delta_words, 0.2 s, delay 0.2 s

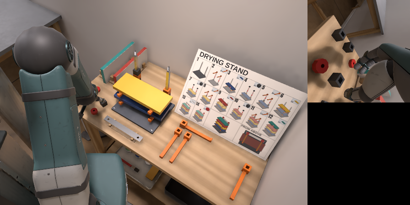R -238 795 650, 37 86 34, -67 0 74, 46, tips 15 16 125, 24 77 125, 6 77 125. Base. Camera 874, 0 79 61, 100 -1 0

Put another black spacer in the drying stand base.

R left 1 down 5 tipaway 0t500500500
